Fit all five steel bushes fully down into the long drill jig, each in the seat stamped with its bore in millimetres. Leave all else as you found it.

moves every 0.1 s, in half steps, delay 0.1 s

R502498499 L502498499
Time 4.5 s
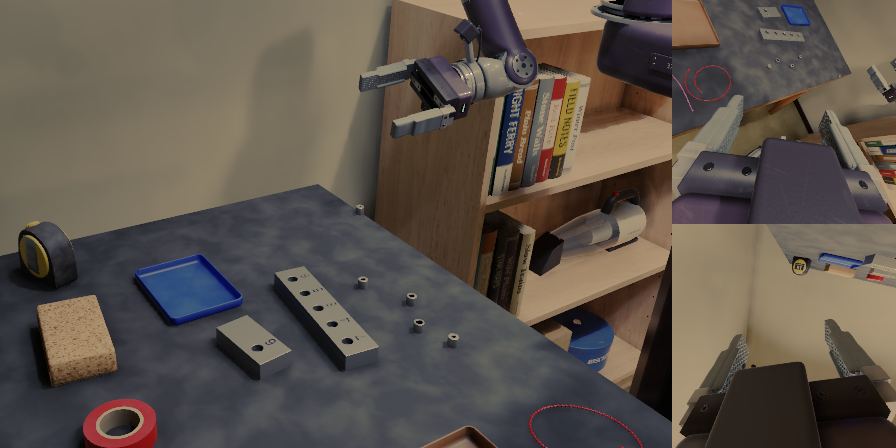C527 R518578502410514459543538418094e549508543 L593566402420555522504467594094e641466391

R502500496504498500500
R502502492511496498500
R502504485518492495500 L503500501
R500506478526488493500
R501506476531486492500
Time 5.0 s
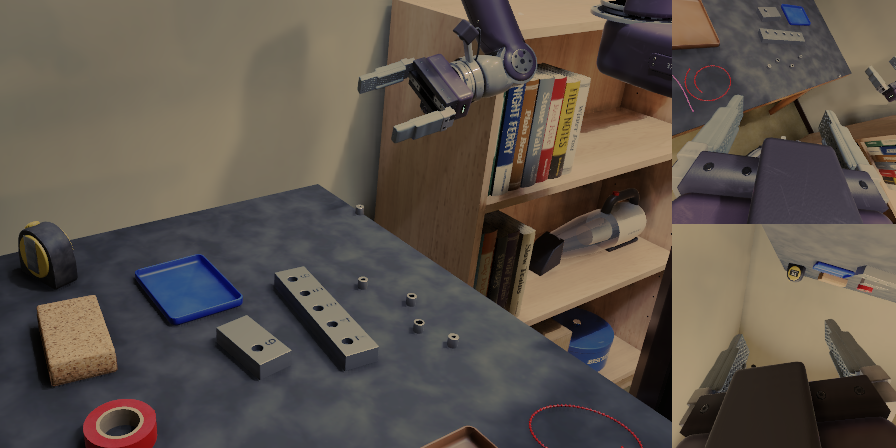C527 R518579500412521457547545424094e548505541 L593566402420555522504467594094e641466391

R500508474533486493500
R501508476533484493500
R501508476532482494500
R503508475533482496500
R503506475533480496500
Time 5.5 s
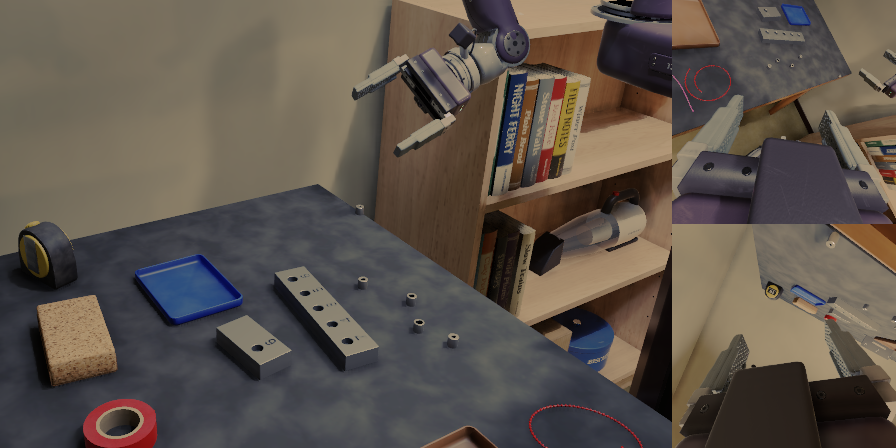C527 R517582493420539454560561448094e544495531 L593566402420555522504467594094e640466391

R503506475533480496500
R501506476531480497495
R501508476532480498500
R502508477531478500496
R502506477531478500500
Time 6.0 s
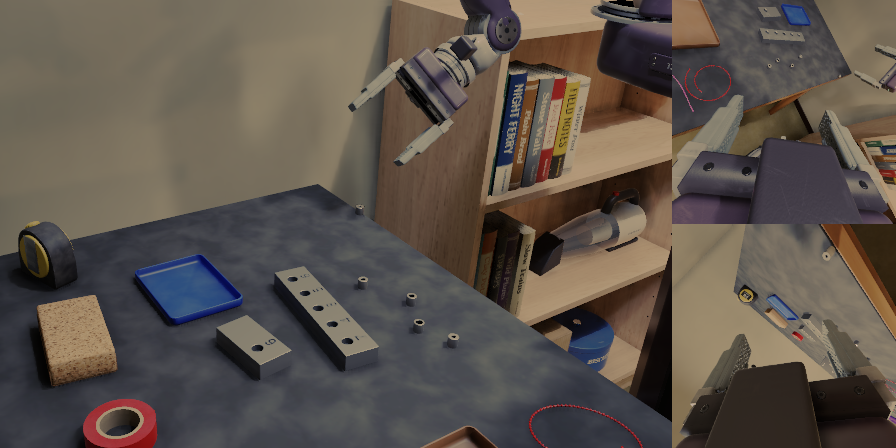C527 R517584486430555455568571480085e542487519 L593566402420555522504467594094e640466391

R501506476531478500495
R500506474531478500500
R501506476531478500495
R501506476531478500500
R501506476531478500495
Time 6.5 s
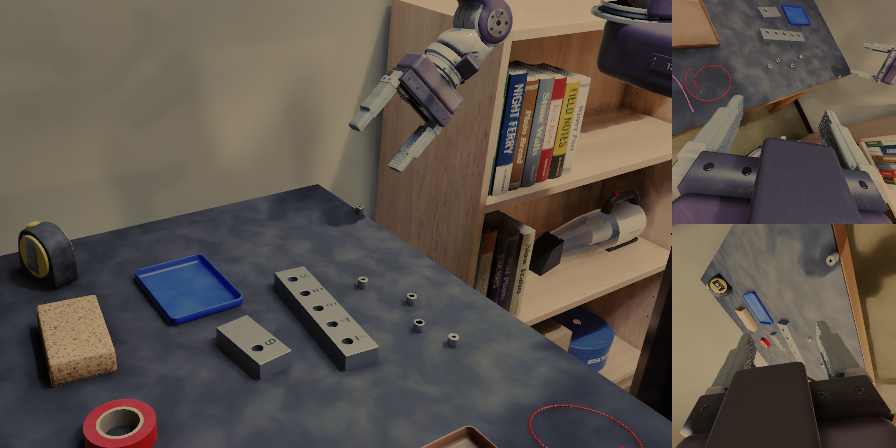C527 R516586480438566458569572511075e542480506 L593566402420555522504467594094e640466391

R500506474528476499500
R500506474528476499494
R500506474529476501500
R499506472531476500494
R498506471528476499500
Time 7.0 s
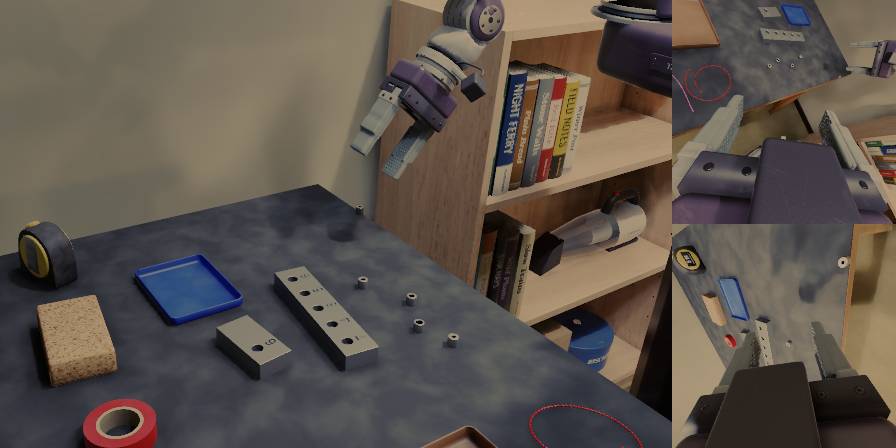C527 R515589472447578466561563548058e544475493 L593566402420555522504467594094e640466391

R498506468528476499493
R497508466529476498500 L503498501
R498508463528476496491
R497510462525476491500
R498510459524476485492
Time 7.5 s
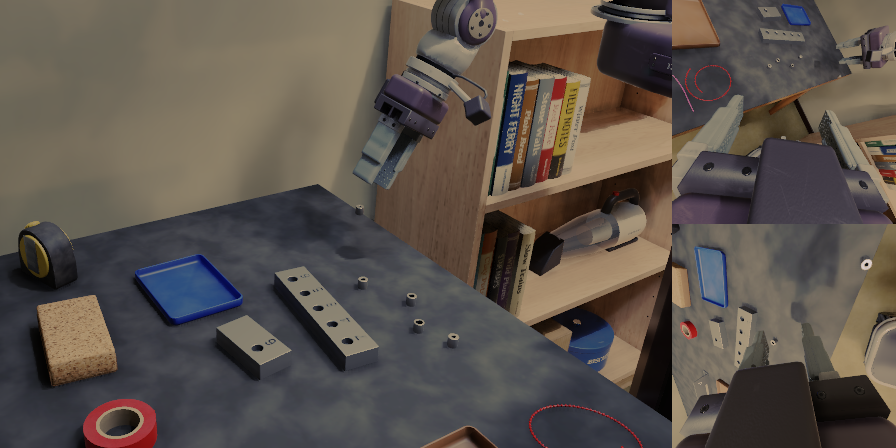C527 R514592462456587477549545575042e547473480 L593566402420555522504467594094e641466391

R499512458522480479500
R500514455519484474493
R503516456517488470500
R502518458517488468500
R501522461518486469500
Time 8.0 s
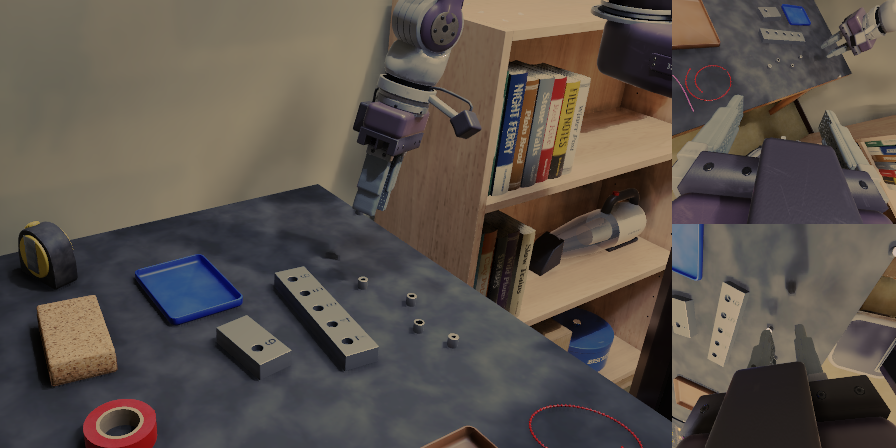C527 R514596450479597489543519588027e548474470 L593566402420555522504467594094e641466391

R504524465518484472500
R502528470512486478500
R501532471506488487500
R500532478503490493500
R501530487
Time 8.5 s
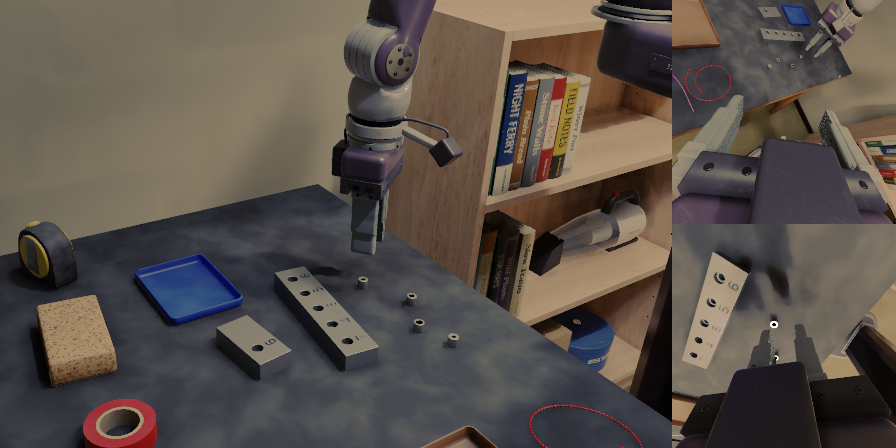C527 R514603441499600499534501594027e544486461 L593566402420555522504467594094e641466391

R501520494
hold
hold
hold
hold
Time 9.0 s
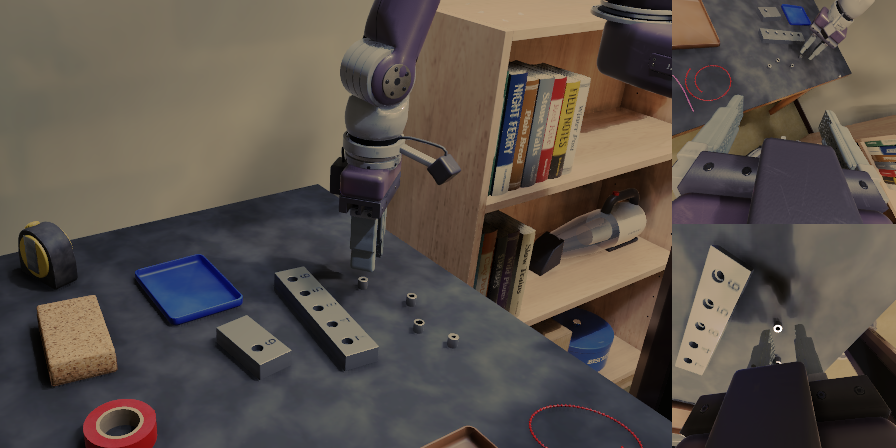C527 R514608439500600500532500595027e543491460 L593566402420555523504467594094e641466391

hold
R503496501
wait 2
R500498500
R498504497
R498512494500500500495
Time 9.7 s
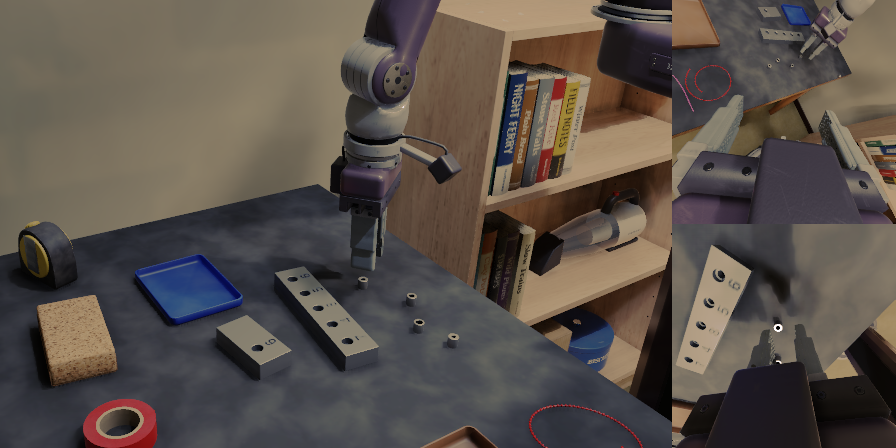C527 R514607439500600500532500595027e543490460 L593566402420555523504467594094e641466391

R497520492
R497524492
R500520496
R503514501
hold
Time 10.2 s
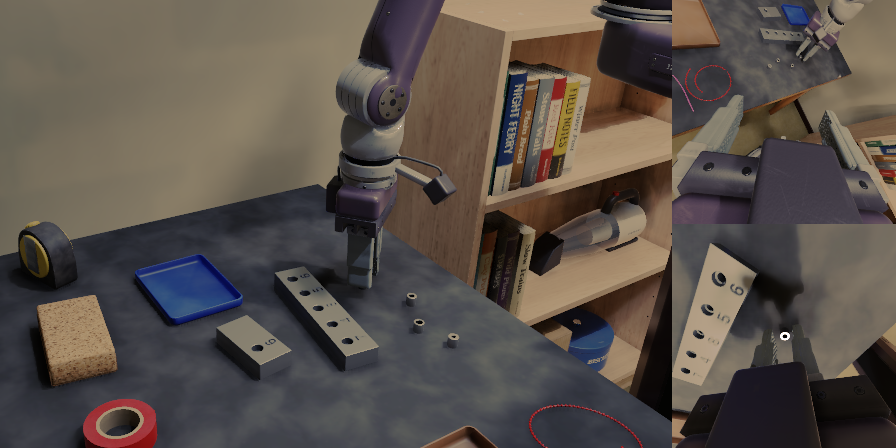C527 R513613437501600500532500595022e542496458 L593566402420555523504467594094e641466391

R501500502500500500497
hold
R500498500500500500481
hold
hold
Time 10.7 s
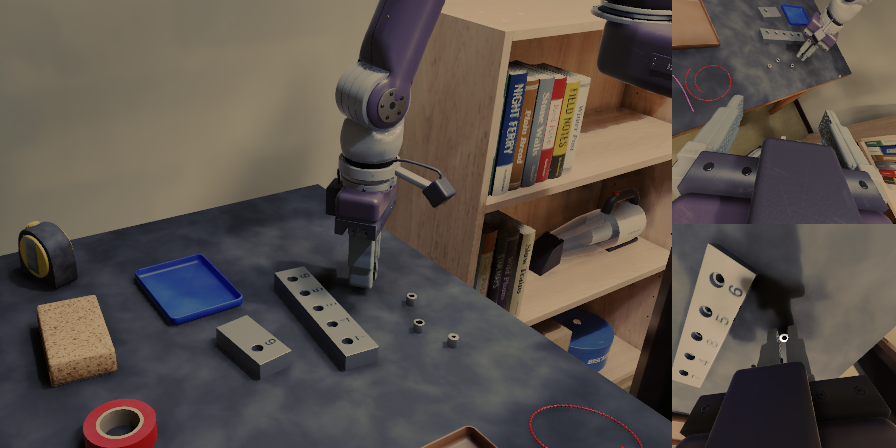C527 R513614437501600500532500595011e542497458 L593566402420555523504467594094e641466391

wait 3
R501486502
R498470501
R482452497501502502500
R461444491500504500500
R435460487500506500500
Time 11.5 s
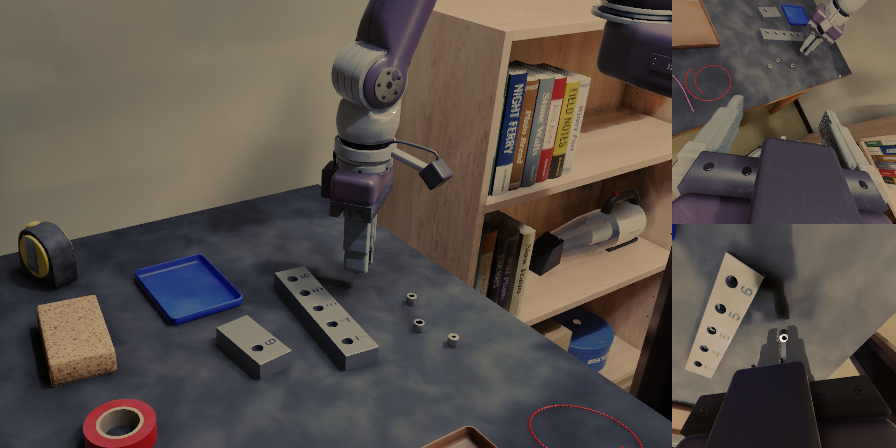C527 R511608437500600500533500594011e543492459 L593566402420555523504467594094e641466391

R417484482500506500500
R424506484
R440518488
R468522494499502503500
R489518498
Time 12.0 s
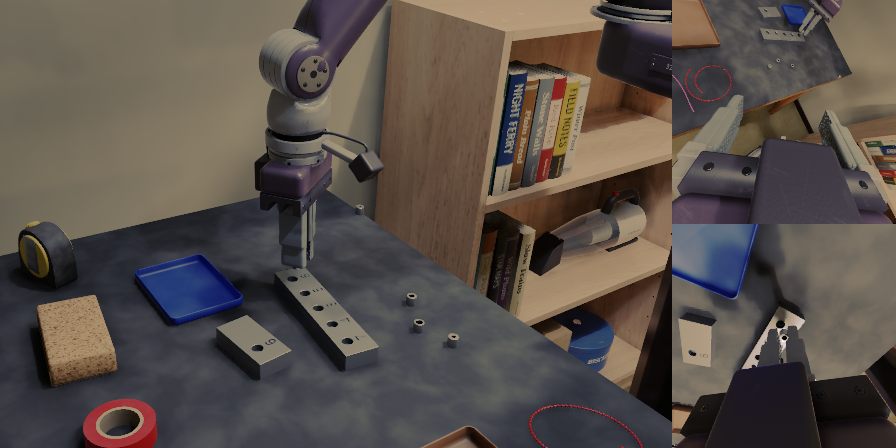C527 R493605433501600500536499593011e538502461 L593566402420555522504467594094e641466391

R503510501
R503502501
hold
hold
R503500501
R503502501
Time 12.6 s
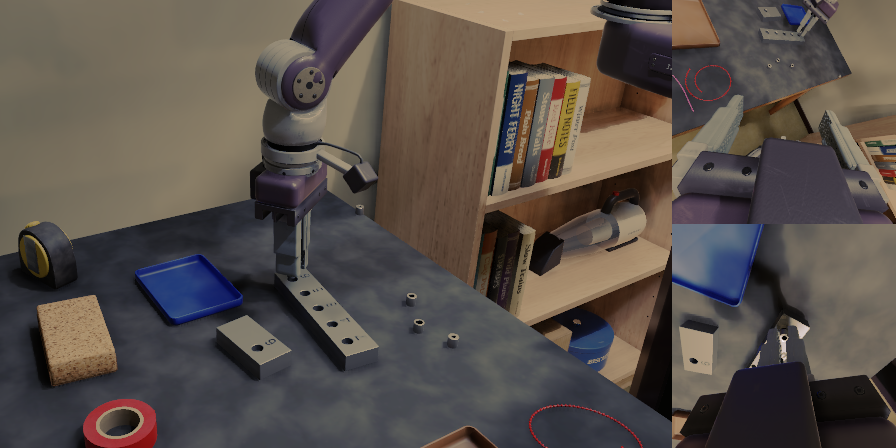C527 R491608433500600500537500593011e537506460 L593566402420555523504467594094e641466391

R503502501
R503502501
R503504501
R503504501
hold
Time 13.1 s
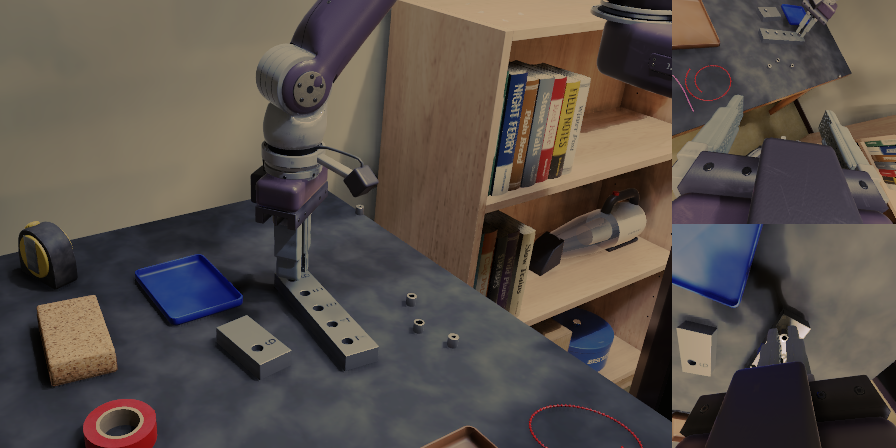C527 R492609433500600500537500593011e537507460 L593566402420555523504467594094e641466391

hold
hold
R501500502
R501502502
R500504500
R500506500
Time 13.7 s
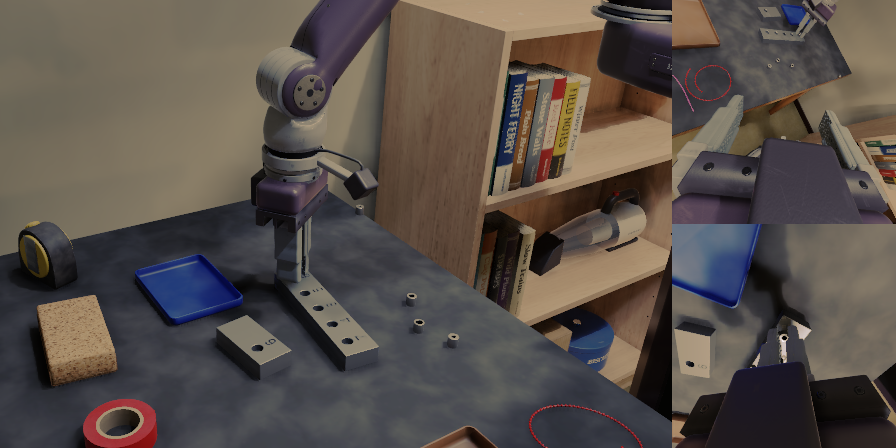C527 R492610433500600500537500593011e537508460 L593566402420555523504467594094e641466391

R501504502
R503502501
hold
hold
R501498502
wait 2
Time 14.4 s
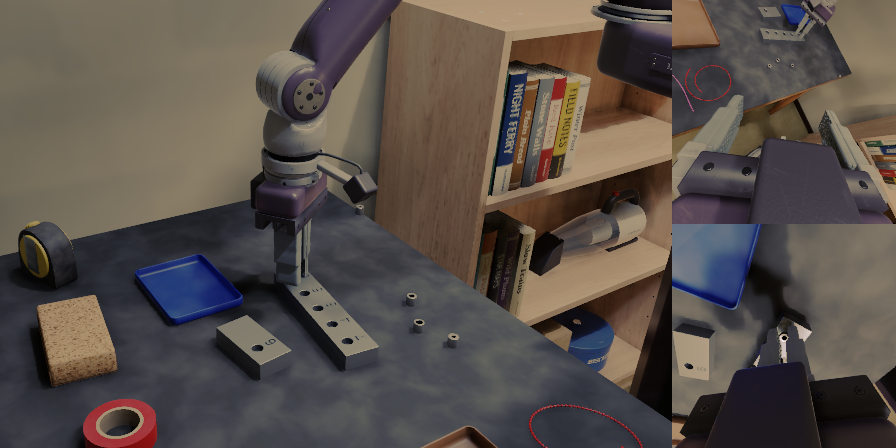C527 R492610433500600500537500593011e537508460 L593566402420555523504467594094e641466391

hold
R501498502500500500510
R501498502500500500509
hold
R503498501
hold
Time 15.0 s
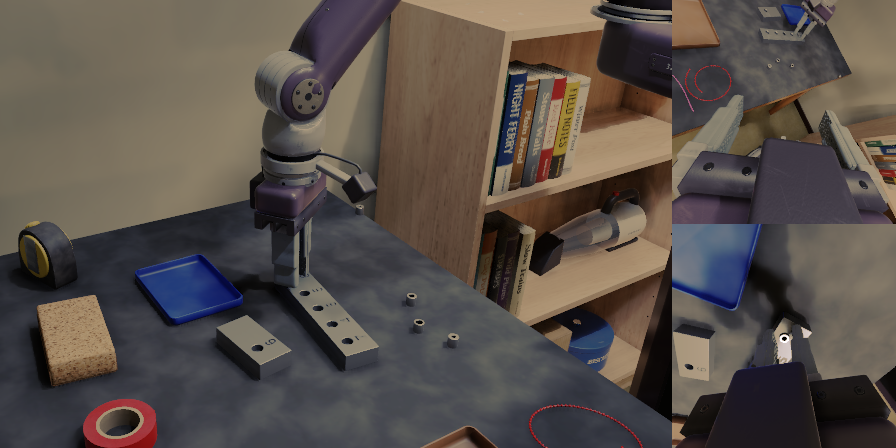C527 R491610433500600500537500593020e537509460 L593566402420555523504467594094e641466391

hold
R503486501
R510476501500498500503
R537468498500492500500
R565468494500488500503
R587476492500484500500
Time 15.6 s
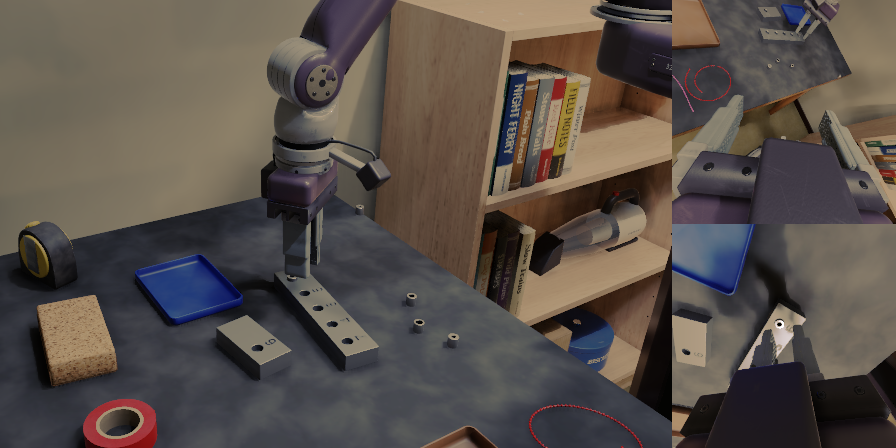C527 R496606432500600500534500594026e539503460 L593566402420555523504467594094e641466391

R601488491500480500500
R603496491500480500500
R597502493501482497500
R579512495
R559520496
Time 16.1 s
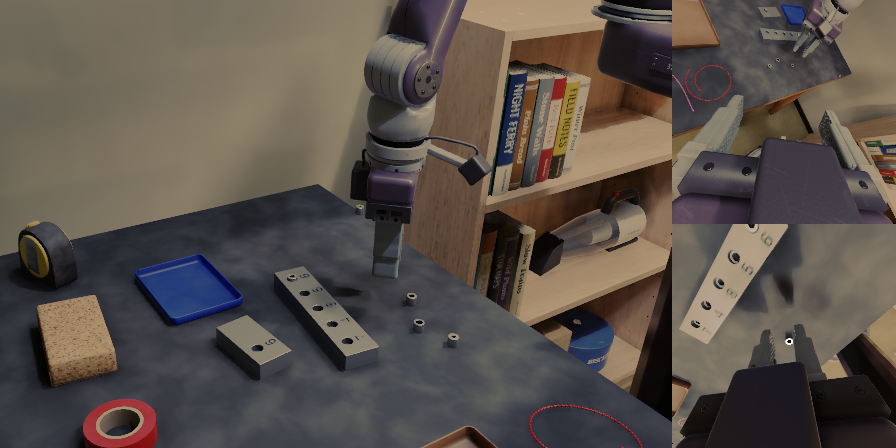C527 R521605430499600500518500598026e548488454 L593566402420555523504467594094e641466391

R534522497
R514520500
hold
hold
R501498502
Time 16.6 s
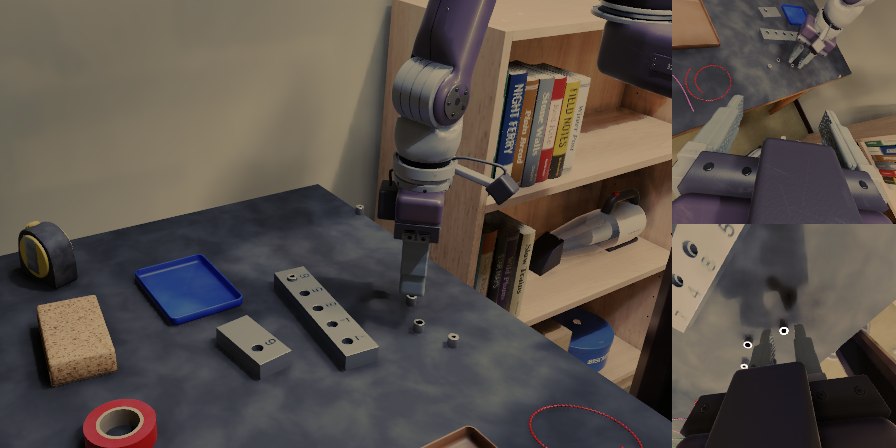C527 R527609429500600500518500598026e551490451 L593566402420555523504467594094e641466391

hold
R501500502
R501504502
R503508501500498500496
R503514501
R503516501498500501496
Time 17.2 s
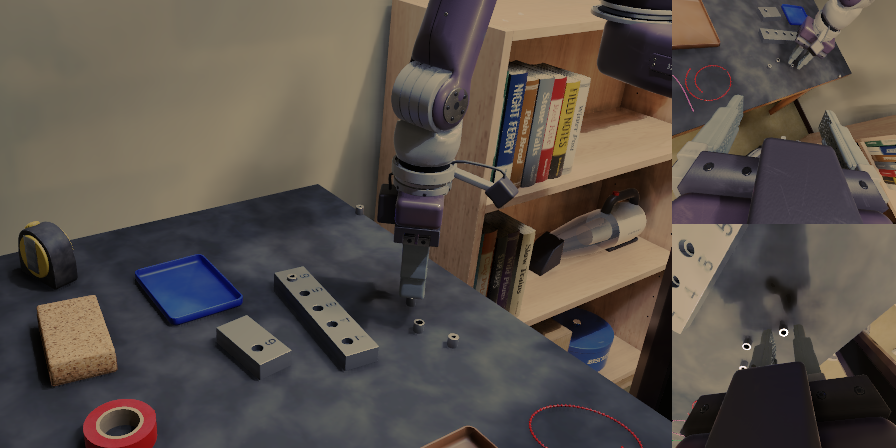C527 R527611429501600500517500599022e551491451 L593566402420555523504467594094e641466391

R503514501
R501508502
R500502500
hold
hold
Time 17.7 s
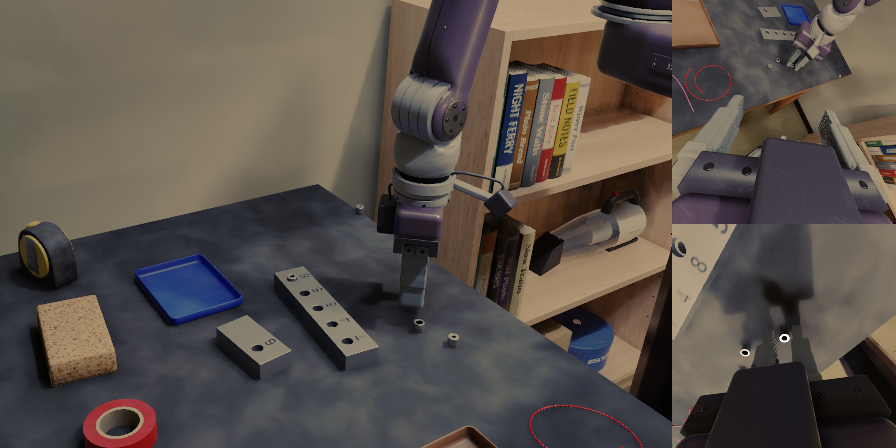C527 R527614429500600499517500598021e550494450 L593566402420555523504467594094e641466391

R501500502500500500480
hold
R501498502
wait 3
R503486501
R499470498
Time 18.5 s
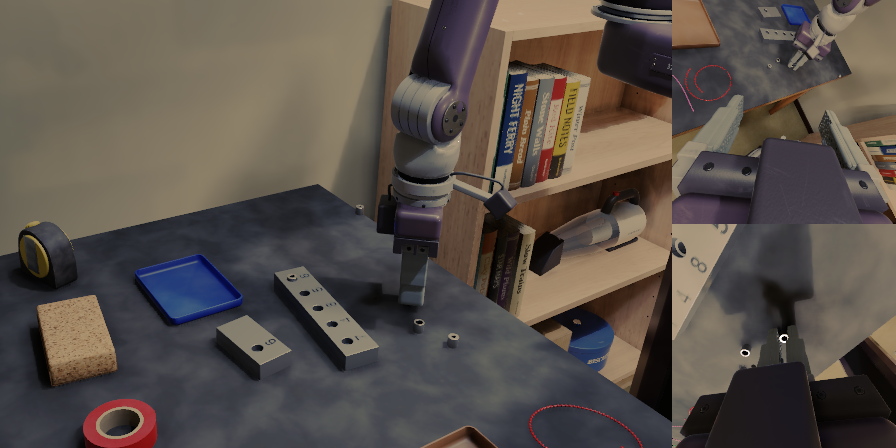C527 R527614429500600500517500598011e550494450 L593566402420555523504467594094e641466391

R489452486500498500500
R477446467502496499500
R459460443502496499500
R444482427500496500500
R438496421498496501500
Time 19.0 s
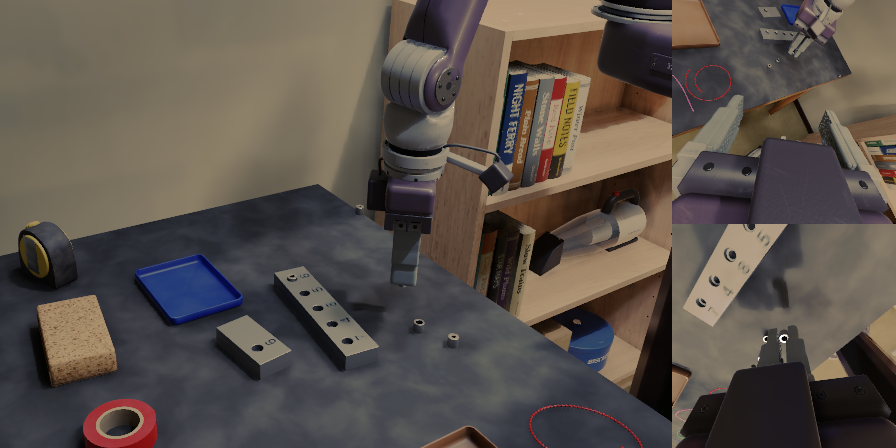C527 R522603422501600500515500599011e551490450 L593566402420555522504467594094e641466391

R442502423499496503500
R452510436
R466518453
R479522475
R492520491
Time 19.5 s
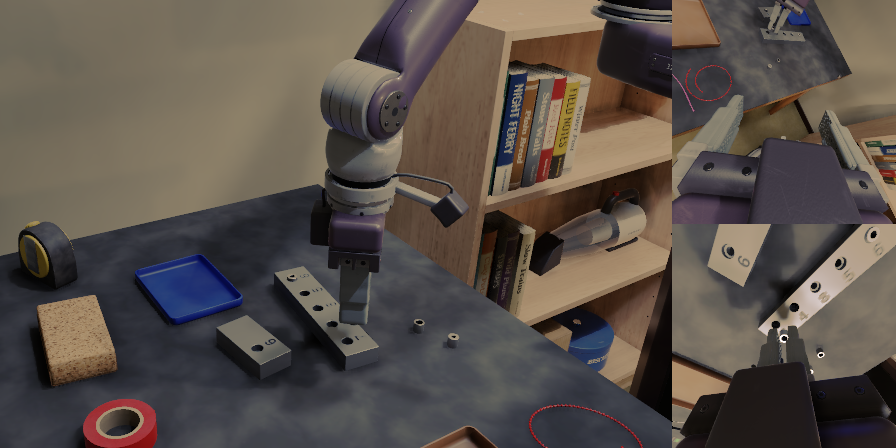C527 R509604405501600501513499599011e549509444 L593566402420555522504467594094e641466391

R499512498
hold
hold
hold
R504498502
R505500504
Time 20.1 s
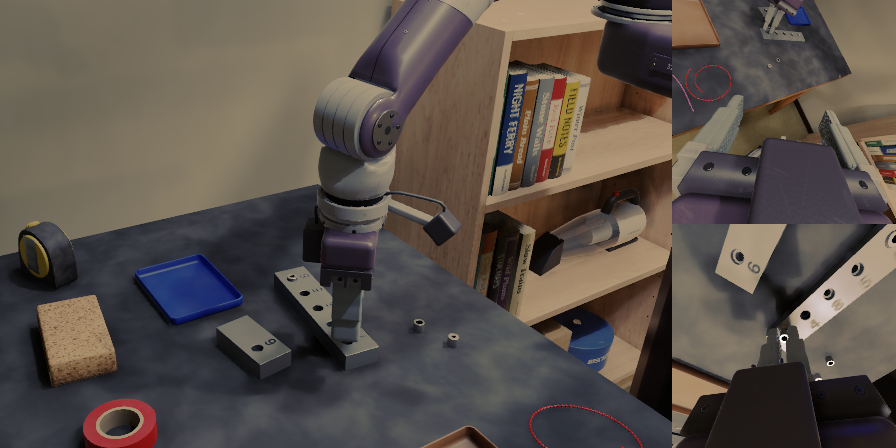C527 R508608402500600500513500599011e549513444 L593566402420555523504467594094e641466391

hold
R501502502
R501504502
R501504502
hold
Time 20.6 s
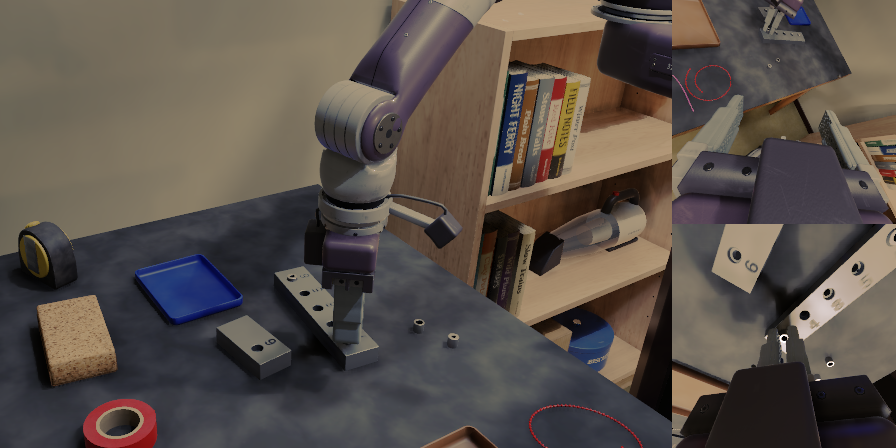C527 R508609403500600500513500599011e549514444 L593566402420555523504467594094e641466391

hold
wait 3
R502500503
hold
hold
hold
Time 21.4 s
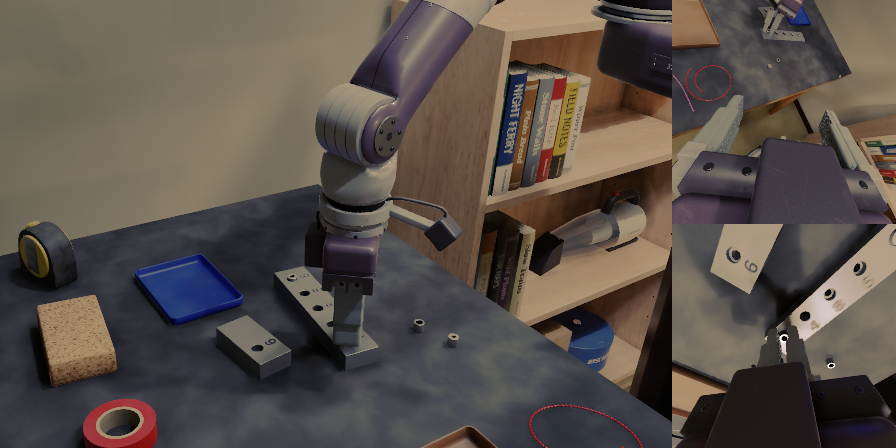C527 R508609403500600500513500599011e549514444 L593566402420555523504467594094e641466391

hold
R502500503
R502504503
R500506504
R500506504
hold
R502500503500500500500
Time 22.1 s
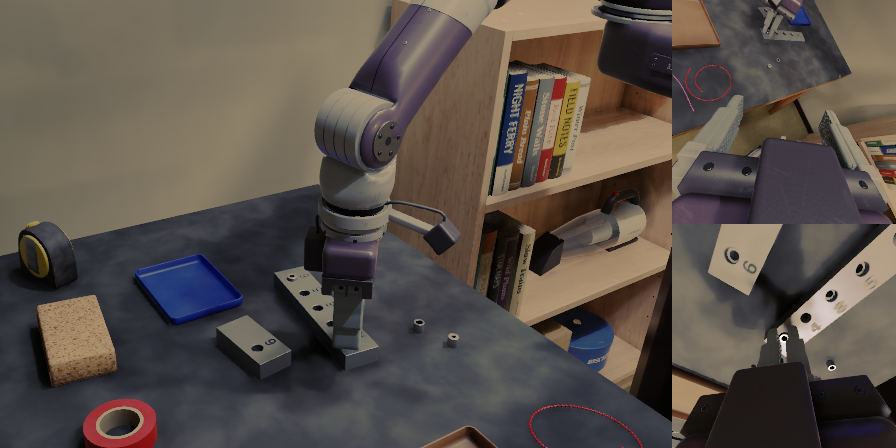C527 R508611403500600500513500599011e549515444 L593566402420555523504467594094e641466391

hold
hold
R502500503500500500510
R502500503500500500509
hold
hold
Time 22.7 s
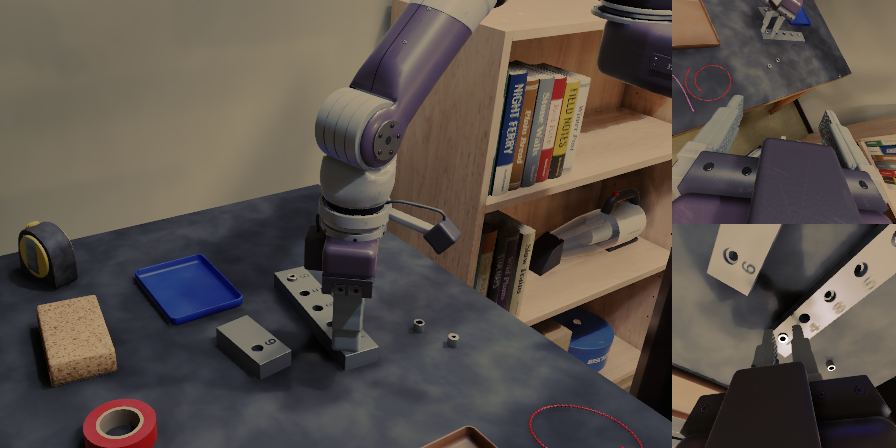C527 R508611403500600500513500599020e549515444 L593566402420555523504467594094e641466391

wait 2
R504488502
R508476505500498500504
R528466518
R553464535500496500503
R571474545502494499500
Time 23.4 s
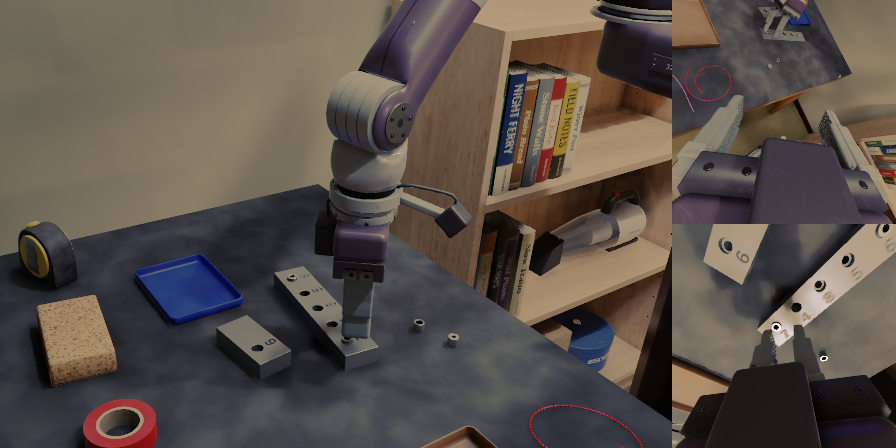C527 R510607404500600500512500599024e550508444 L593566402420555523504467594094e641466391

R579492549502494499500
R567508543
R551518532501498497500
R528522518
R513520509
